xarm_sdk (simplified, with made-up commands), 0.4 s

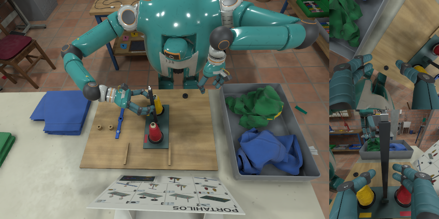R 441 -119 1025, 1 94 -33, 100 0 3, 37, tips 0 -28 145, 12 27 146, -12 27 146. L 369 130 1037, 0 0 -100, 52 -85 0, 52, tips 0 35 145, 12 -34 147, -12 -34 147. Base. Camera 877 -9 1622, -56 -7 -83, -4 100 -6
right.set_servo_cartesian([441.1, -118.7, 1025.5, 174.3, -70.6, 95.4])
right.set_gripper_position(252)
right.move_thumb(0.0, -27.8, 145.4)
right.move_index(11.5, 26.8, 146.5)
right.move_middle(-11.5, 26.5, 146.1)
left.set_servo_cartesian([369.3, 129.7, 1037.3, 179.9, 0.1, 31.6])
left.set_gripper_position(350)
left.move_thumb(0.0, 34.9, 145.3)
left.move_index(11.5, -34.1, 146.6)
left.move_middle(-11.5, -34.1, 146.9)
base.move(0.0, 0.0, 0.0)

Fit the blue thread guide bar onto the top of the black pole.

right.set_servo_cartesian([440.1, -156.2, 1035.6, 176.6, -69.6, 91.7])
right.move_thumb(0.0, -27.6, 145.2)
right.move_index(11.5, 27.7, 146.4)
right.move_middle(-11.5, 27.1, 146.1)
left.set_servo_cartesian([369.5, 129.7, 1037.2, 179.9, 0.1, 31.6])
left.set_gripper_position(351)
left.move_thumb(0.0, 34.4, 145.3)
left.move_index(11.5, -34.2, 146.6)
left.move_middle(-11.5, -34.3, 146.9)
base.move(-0.1, -0.1, 0.0)
